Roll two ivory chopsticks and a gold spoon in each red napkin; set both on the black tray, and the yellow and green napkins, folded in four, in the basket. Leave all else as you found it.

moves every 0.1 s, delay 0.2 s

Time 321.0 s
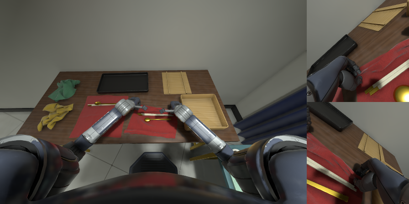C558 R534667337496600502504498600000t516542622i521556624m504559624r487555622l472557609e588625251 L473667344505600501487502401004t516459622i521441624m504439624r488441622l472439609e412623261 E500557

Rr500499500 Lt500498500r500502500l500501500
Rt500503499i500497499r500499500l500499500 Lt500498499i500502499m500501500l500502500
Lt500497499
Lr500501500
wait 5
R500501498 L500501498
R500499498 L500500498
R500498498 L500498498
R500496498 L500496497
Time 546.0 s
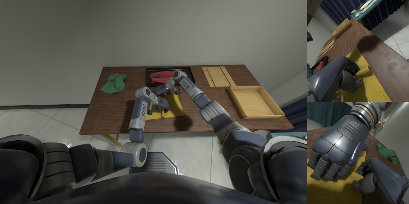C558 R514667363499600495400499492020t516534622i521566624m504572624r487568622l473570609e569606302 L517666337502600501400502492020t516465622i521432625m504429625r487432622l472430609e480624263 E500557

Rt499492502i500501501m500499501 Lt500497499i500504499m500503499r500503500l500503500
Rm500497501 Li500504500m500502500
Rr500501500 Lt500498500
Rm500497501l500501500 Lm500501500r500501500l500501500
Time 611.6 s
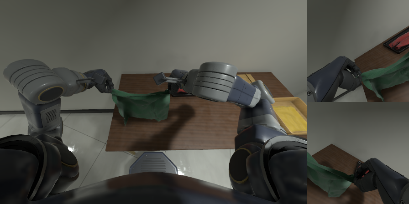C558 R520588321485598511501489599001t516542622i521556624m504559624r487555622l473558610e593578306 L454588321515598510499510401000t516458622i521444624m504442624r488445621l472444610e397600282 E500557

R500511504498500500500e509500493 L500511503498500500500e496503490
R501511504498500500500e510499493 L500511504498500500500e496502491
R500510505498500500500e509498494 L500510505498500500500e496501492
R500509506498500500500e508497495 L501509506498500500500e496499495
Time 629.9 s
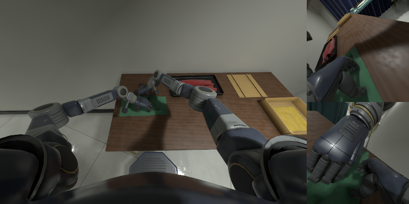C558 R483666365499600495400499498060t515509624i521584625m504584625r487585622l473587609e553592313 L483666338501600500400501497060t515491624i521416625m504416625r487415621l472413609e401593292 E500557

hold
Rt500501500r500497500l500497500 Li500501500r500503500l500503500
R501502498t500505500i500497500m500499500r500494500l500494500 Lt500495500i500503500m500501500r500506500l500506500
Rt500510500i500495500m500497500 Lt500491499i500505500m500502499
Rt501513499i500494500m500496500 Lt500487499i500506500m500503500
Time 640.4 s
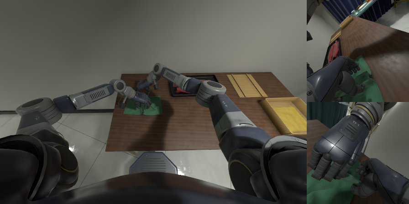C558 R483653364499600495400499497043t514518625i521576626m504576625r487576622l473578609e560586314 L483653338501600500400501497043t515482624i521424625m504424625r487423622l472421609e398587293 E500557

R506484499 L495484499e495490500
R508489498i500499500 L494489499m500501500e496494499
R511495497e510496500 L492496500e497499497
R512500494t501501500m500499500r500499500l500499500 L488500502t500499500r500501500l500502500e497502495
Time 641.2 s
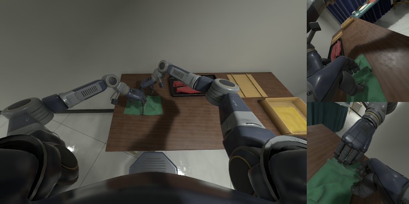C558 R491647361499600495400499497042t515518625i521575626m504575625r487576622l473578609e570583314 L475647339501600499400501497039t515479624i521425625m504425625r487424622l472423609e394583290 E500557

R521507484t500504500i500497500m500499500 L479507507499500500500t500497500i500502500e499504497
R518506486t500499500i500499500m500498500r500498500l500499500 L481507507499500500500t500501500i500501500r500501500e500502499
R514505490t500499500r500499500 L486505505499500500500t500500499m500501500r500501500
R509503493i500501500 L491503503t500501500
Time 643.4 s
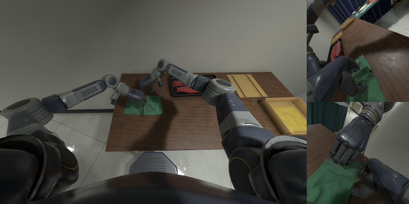C558 R488647364499600494400499497048t515515624i521578625m504578625r487579622l473581609e566584315 L477647338501600500400501497048t515485624i521422625m504422625r487421622l472419609e394583290 E500557

R492506499 L509506499
R496507499 L505507499
R500509499 L502509498
R501512499 L501512498e503504501
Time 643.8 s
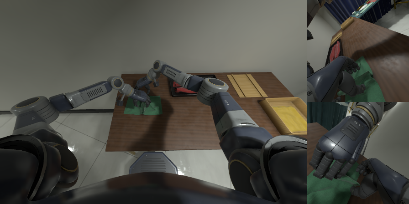C558 R482649364499600495400499497048t515515624i521578625m504578625r487579622l473581609e560584315 L482649338501600499400501497048t515485624i521422625m504422625r487421622l472419609e397585293 E500557

R501515498 L500515499
R501516498 L500516500
R501517499 L500517499
R501516499 L501516499
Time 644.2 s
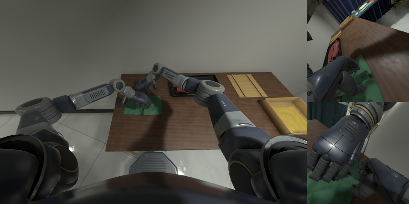C558 R482655365499600495400499498048t515515624i521578625m504578625r487579622l473581609e558587315 L483655338501600499400501497048t515485624i521422625m504422625r487421622l472419609e398587293 E500557

R500514498 L501515499
R501513498 L501513499
R501510499 L500511499
R501507499 L500508499
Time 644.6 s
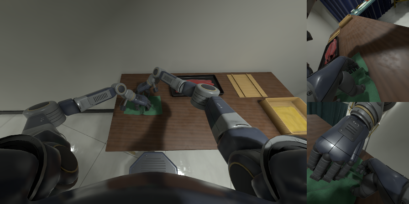C558 R482662365499600495400499498048t515515624i521578625m504578625r487579622l473581609e554590313 L483662338501600499400501497048t515485624i521422625m504422625r487421622l472419609e400591292 E500557

R500506498 L500506499
R500504498 L501504498e502499503
R501502499 L501502499e501498503
L501503499t501500500
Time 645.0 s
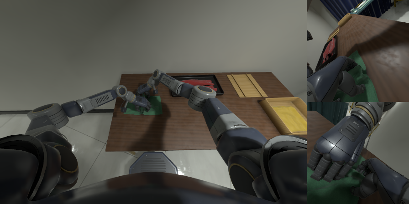C558 R482666365499600495400499497048t515515624i521578625m504578625r487579622l473581609e552592312 L482666338501600500400501497048t515485624i521422625m504422625r487421622l472419609e401594291 E500557

L500503499500500500500
hold
hold
Rt500501500m500501501
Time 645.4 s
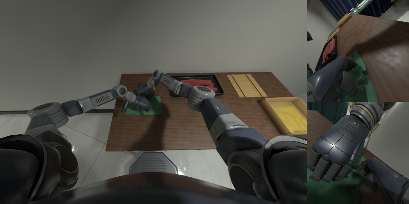C558 R482666365499600495400499498048t515515624i521578625m504578625r487579622l473581609e551592313 L483666338501600500400501497048t514485624i521422625m504422625r487421622l472419609e401593292 E500557

Rt500502500i500499500r500495500l500495500 Lt501498500i500501500m500501500r500505500l500506500
Rt500507499i500496500m500499500r500494500l500494500 Lt501493500i500504500m500502500r500506500
Rt501512498i499494499m500497499 Lt501488499i500506499m500503499
Rt501513498i499493499m500496499r500497500l500497500 Lt501486498i500507499m500504499r500503500l501502500
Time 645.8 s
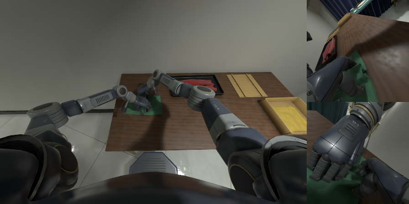C558 R482666365499600495400499498048t515515624i521578625m504578625r487578622l473579609e551592313 L483666339501600500400501497048t514485624i521422625m504422625r487422622l472421609e401593292 E500557

Rt501510499i500495499m500496500r500497500l500497500 Lt501488498i500506499m500504499r500503500l501503500
Ri500496500m500496501r500496500l500497500 Li500505500m500504500r500504500l500504500
R502501498t499501500i500498500r500496500l500496500 Lt500499500i500503500r500504500l500504500
Rt499499501m500497501r500496500l500496500 L500501499t500502501r500503500l500504500
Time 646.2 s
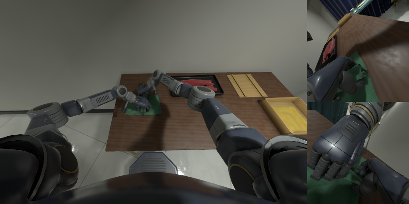C558 R482666365499600495400499497029t516528623i521570624m504574624r487572622l473574609e551592313 L483666338501600500400501497030t515472623i521428624m504426624r487428622l473426609e401593292 E500557

Rt499498501r500497500l500496500 Lt500503501m500501500r500503500
Rt500498501r500498500 Lt500503501l500502500
Rt500497500i500501500r501500500l499500500 Lt500503501i500501501m500501501r501500500l500500499
Rt500495501i500503501m500501501r500504500l499504500 Lt500506501i500499501m500499501r500496500l500497500
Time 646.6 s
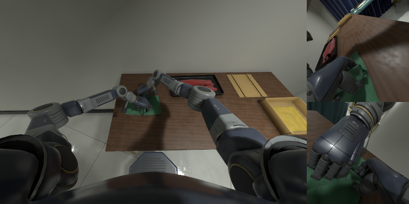C558 R482666365499600495400498498026t516529623i521568624m504571625r487566622l473568609e551592313 L483666338502600500400502497027t516471623i521430625m504429624r487433622l472431609e401593292 E500557

Rt499493501i500504501m500502500r500506500l500506500 Lt500507501i500498500r500494500l500494500
Rr500505500l500506500 Li500497500m500498500
Rt499494501r500503500 Lt500505501r500497500l500497500
Rt500494501m499502501 Lt500506501
Rt500497501i500498500m500499501r500499500l500498500 Lt500501500r500505500l500505500
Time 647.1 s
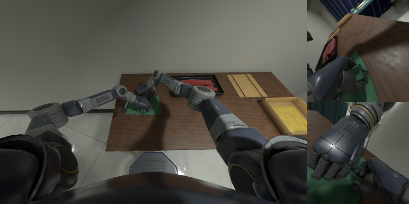C558 R482666365499600495400499498032t515525624i521572625m504572625r488572622l473574609e551592313 L483666338502600500400502497031t515475624i521429625m504429625r488428622l472426609e401593292 E500557

Rr500498500 Lt500494499i500502500m500502500
Rt500502500r500494500l500495500 Lt501489498i500505499m500503499
Rt500507499i500497500m500498500r500494500l500495500 Lt501488498i500506499m500503499
Rl500496500 Lm500503500r500501500l500501500
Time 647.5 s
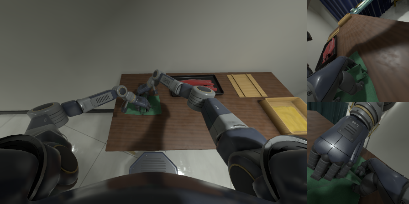C558 R482666365499600495400499498033t515524624i521570625m504571625r488571622l472573609e551592313 L483666338501600500400501497030t515474623i521429625m504429625r488432622l472430609e401593292 E500557

Rt500504499r500498500l500497500 Lt500499500r500502500l500502500
Rt500504499i500498499m500498499r500498500l500497500 Lt500499500i500503500m500502500r500503500l500503500
Rt500502500m500499500 Lt500500501
Rt500504499i500498499m500498500 Lt500497500i500503500m500502500r500502500l500502500
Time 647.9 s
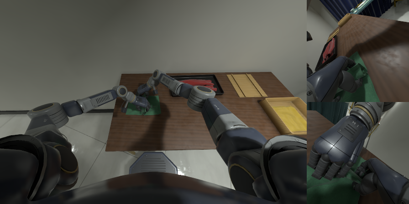C558 R482666365499600495400499497025t515529623i521568625m504570625r488566622l472568609e551592313 L483666338502600500400502497017t516465622i521433624m504432624r488434622l472432609e401593292 E500557

Rt501508498i500496499m500497500 Lt500496499i500504500m500502500r500502500l500502500
Rt501508498 Lt500495498i500504499m500503500r500502500l500502500
Rt500506499i500497500m500498500r500499500l500499500 Lt500495499i500504500m500503500r500502500l500502500
Rt500504499i500498500m500498500r500498500 Lr500502500
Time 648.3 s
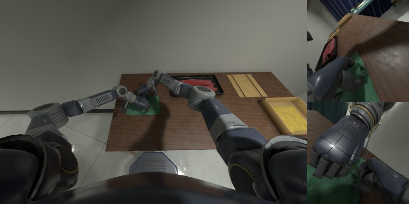C558 R482666365499600495400499497016t516535622i521564624m504567624r488564622l472566609e551592313 L483666338502600500400502497012t516463622i521436624m504434624r488437622l472435609e401593292 E500557

Ri500498500m500498500l500498500 Li500503500l500502500
Rt500503499i500497499m500497500r500498500l500498500 Lt500497499i500504499m500502500r500502500l500503500
Ri500498500 Lm500502500r500502500
Lt500499500r500502500
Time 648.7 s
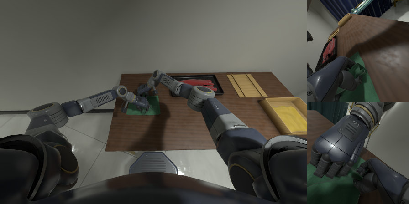C558 R482666365499600495400499497010t516539621i521562624m504566624r488563622l473565609e551592313 L483666338502600500400502497006t516459621i521438624m504437624r488439622l472437609e401593292 E500557

Ri500498500r500499500l500499500 Li500501500
Rt500503500m500498500 Lt500501501r500501500
Rr500499500l500499500 Lt500502501r500501500l501501500
Rm500497500r500499500l500499500 Lt499503501i500500501
Rt500503499i500497499r500498500l500498500 Lt499504501i500499501m500500501r500501500l500501500
Rt500502500i500498500 Lr500501500l500501500
Rt499501500 Lt500502501r500501500
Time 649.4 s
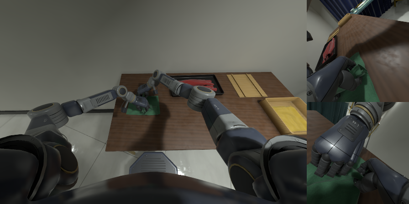C558 R482666365499600495400499498006t516541622i521560624m504564624r488560622l473562609e551592313 L483666338502600500400502497007t515461623i521440625m504439624r488442622l473440609e401593292 E500557

Rt499499500i500499500r500499500l500499500
Rt499498501r500499500l500499500 Lt500501500r500501500l500501500
Rt499497501i501500500 Lt500501500
Rt499496502m500500501r500499500
Rt499496502i500501501
Rl500499500
Rm500500501r500499500
Rm500499501r500498500l500498500
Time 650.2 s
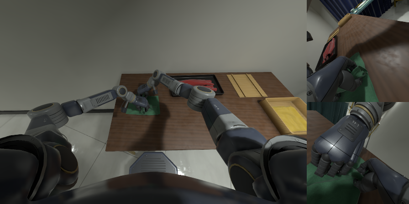C558 R482666365499600495400499498008t516539623i521560625m504562625r488558622l473560609e551592313 L483666338502600500400502497010t515464623i521440625m504439625r488443622l472441609e401593292 E500557

Rt500501500i500498499m500498500 Lt500499500i499500500m500501500
Rt500505498i500496498m500497499 Lt501494499i500502500m500502500
Rt501510497i500494498m500496499l500499500 Lt501490497i500505499m500503499
Lt501490497
Li500505498m500503499r500501500l500501500
Ri500495499r500499500
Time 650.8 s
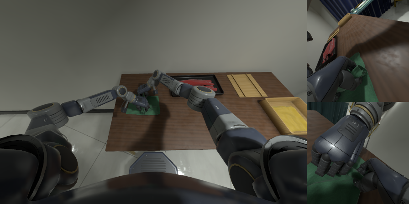C558 R482666365499600495400499498004t516540623i521558624m504560624r488556622l473558609e551592313 L483666338502600500400502497005t515461623i521441625m504440625r488443622l472441609e401593292 E500557

hold
Rt500508497m500497499l500499500 Lr500501500
Rr500499500
Ri499495498
hold
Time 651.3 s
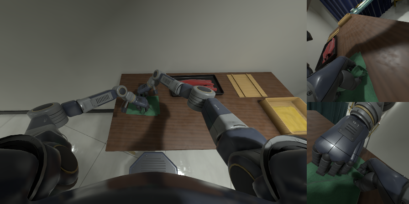C558 R482666365499600495400499498003t516541623i521557625m504559625r488555622l473556609e551592313 L483666338501600500400501497003t515460623i521442624m504441624r488444622l472442609e401593292 E500557

hold
R501501498
R501500498 L500500499
R501498499 L500498499
R502497499 L501497499
R501495498 L501495499t501494498
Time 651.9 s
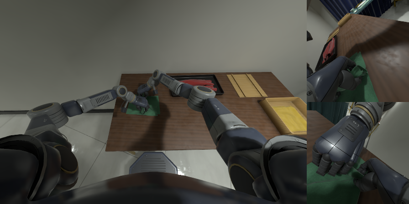C558 R482666365499600495400499498002t516541623i521557624m504559624r488554622l473556609e552592313 L482666338501600500400501497002t515459622i521442624m504442624r488445622l472442609e401593292 E500557

R501494498 L501494498l500501500
R501494498 L500494498
R501492498e502494503 L500492499
R501490499 L501490500
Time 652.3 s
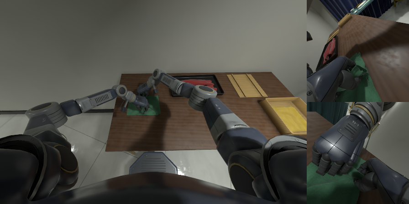C558 R482664365499600495400499498001t516542623i521557624m504558624r488554622l473556609e553591313 L483664338501600500400501498001t516458622i521442624m504442624r488445622l472443609e400592292 E500557

R501486499 L501487499
R501484498 L501484499
R501482498 L500482499
R501481499 L501482498
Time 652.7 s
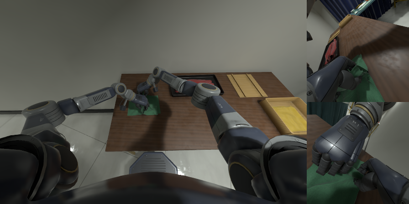C558 R482660365499600495400499498001t516542623i521557624m504558624r488554622l473556609e555589314 L483660338501600500400501498001t516458622i521442624m504442624r488445622l472443609e399590292 E500557

R501482499 L500483499e498489504
R501484498 L501484499
R501488499 L501488499
R501491499 L501492499
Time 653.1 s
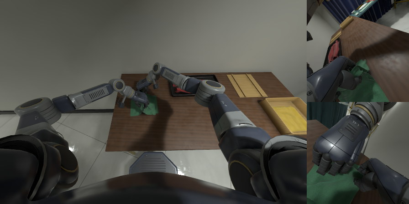C558 R482652365499600495400499498001t516542623i521557624m504558624r488554622l473556609e558586315 L482652338501600500400501497001t516458622i521442624m504442624r488445622l472443609e398586292 E500557

L500495499
hold
R500499498
L501500499
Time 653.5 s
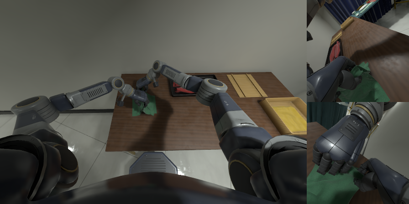C558 R482649365499600495400499498001t516542623i521557624m504558624r488554622l473556609e560584315 L482649338501600500400501497001t516458622i521442624m504442624r488445622l472443609e397584293 E500557

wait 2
R501496499 L501496499
R501492499 L501492499
R501486499 L500486499
R501481498e503489504 L500482499
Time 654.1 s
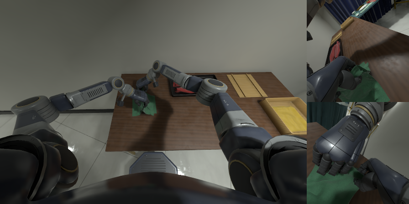C558 R482649365499600495400499497001t516542623i521557624m504558624r488554622l473556609e560584315 L483649338501600500400501497001t516458622i521442624m504442624r488445622l472443609e397584293 E500557

R501478499 L501479499
R501478498 L501478499e498487504
R501479499 L501478499
R501480499 L501480498
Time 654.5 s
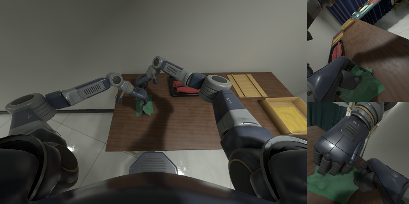C558 R482642365499600495400499498001t516542623i521557624m504558624r488554622l473556609e562580316 L482642338501600500400501497001t516458622i521442624m504442624r488445622l472443609e396581293 E500557

R502482497 L502483497
R503484494 L504484494
R506484490 L506485491
R509484487e516492499 L508485488e499489502
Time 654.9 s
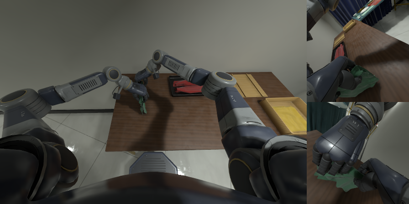C558 R482633364499600495400499498001t516542623i521557624m504558624r488554622l473556609e564577317 L483633338501600500400501497001t516458622i521442624m504442624r488445622l472443609e395576294 E500557

R510485484e518492498 L510484485
R511485483e518494497 L512484483
R512485482e520495495 L512485481
R513486481e520493495 L512486481
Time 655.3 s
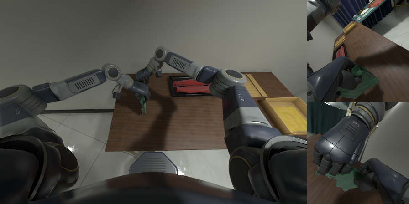C558 R485626359499600495400499498001t516542623i521557624m504558624r488554622l473556609e571573316 L486626333501600500400501497001t516458622i521442624m504442624r488445622l472443609e394571295 E500557

R512487481e519495494 L512487482
R511488482 L512488482
R510490484 L511491484
R509492487 L509492487
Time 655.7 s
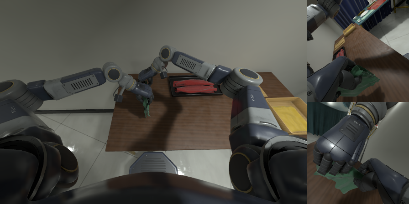C558 R490621352499600495400499498001t516542623i521557624m504558624r488554622l473556609e580571314 L491620326501600500400501497001t516458622i521442624m504442624r488445622l472443609e394567296 E500557

R507494490 L506494490
R504496493 L504496493
L502498496
hold
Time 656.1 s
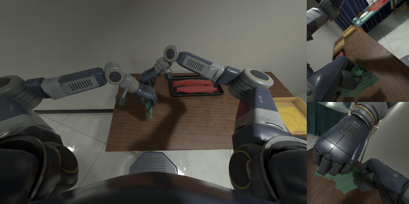C558 R494617347499600495400499498001t516542623i521557624m504558624r488554622l473556609e586570312 L494617320501600500400501497001t516458622i521442624m504442624r488445622l472443609e395564297 E500557

R500499499
hold
hold
hold
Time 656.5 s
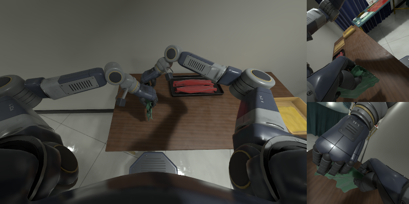C558 R494617346499600495400499498001t516542623i521557624m504558624r488554622l473556609e586570312 L495617319501600500400501497001t516458622i521442624m504442624r488445622l472443609e395564297 E500557

B500498500
B500494500
B501487500
B501481500
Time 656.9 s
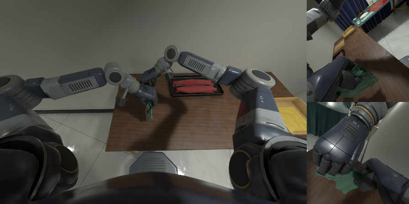C558 R494617346499600495400499498001t516542623i521557624m504558624r488554622l473556609e587570312 L495617319501600500400501497001t516458622i521442624m504442624r488445622l472443609e395564297 E500557

B501475500
B501469499
B501463499
B501458500
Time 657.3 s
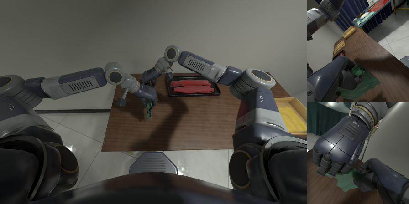C558 R495617346499600495400499498001t516542623i521557624m504558624r488554622l473556609e587570312 L495617319501600500400501497001t516458622i521442624m504442624r488445622l472443609e396564297 E500557

B502453500
B502448499
B502444499
B502440499
